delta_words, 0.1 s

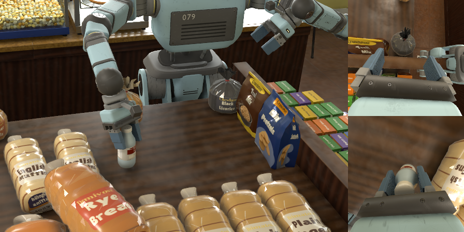R -94 840 1257, 30 91 -28, -68 0 -74, 50. L 323 708 1677, -72 67 -16, -22 0 98, 94. Camera 941, 2 51 86, 100 -4 0

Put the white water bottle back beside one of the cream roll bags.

R up 1 tipaway 0 close 2 L right 0 tipaway 0
